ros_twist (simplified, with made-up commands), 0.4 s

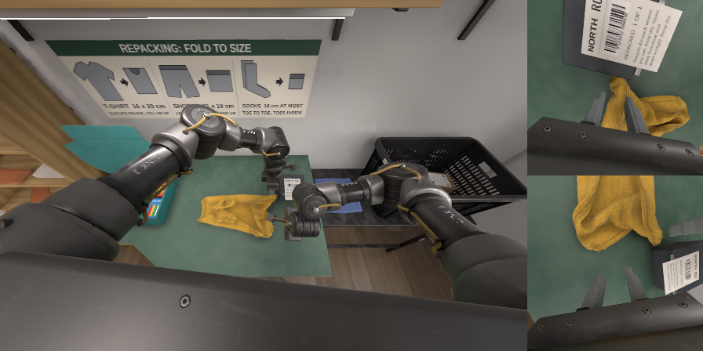R 383 -53 87, 34 17 -92, 93 10 36, 35. L 538 13 86, 0 0 -100, -100 -10 0, 34. Base. Head 6 54. Camera 122 7 768, 58 6 -81, 10 -99 0

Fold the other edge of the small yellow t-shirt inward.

right_twist: {linear: {x: -0.024, y: 0.057, z: -0.012}, angular: {x: -0.19, y: 0.34, z: -0.03}}
right_gripper: {position: 0.035}
left_twist: {linear: {x: 0.000, y: 0.000, z: 0.000}, angular: {x: 0.00, y: 0.00, z: 0.00}}
left_gripper: {position: 0.034}
cmd_vel: {linear: {x: 0.000, y: 0.000}, angular: {z: 0.000}}
head: {pan: 0.00, tilt: 0.00}
